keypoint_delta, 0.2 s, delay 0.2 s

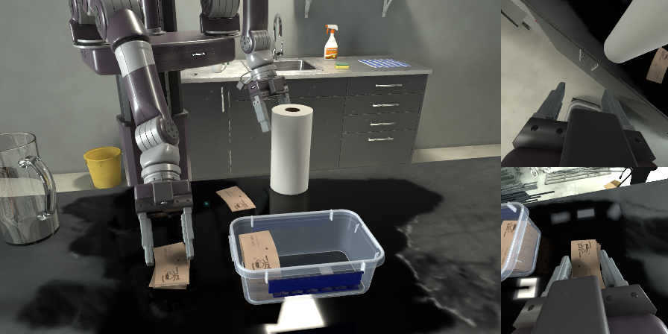R -135 413 538, 18 67 -72, -97 0 -24, 55. L 73 346 1008, 27 90 -34, -78 0 -62, 71. Camera 445, 0 42 91, 100 0 0

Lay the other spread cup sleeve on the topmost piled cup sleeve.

R501498500515501503484501495 L500500500
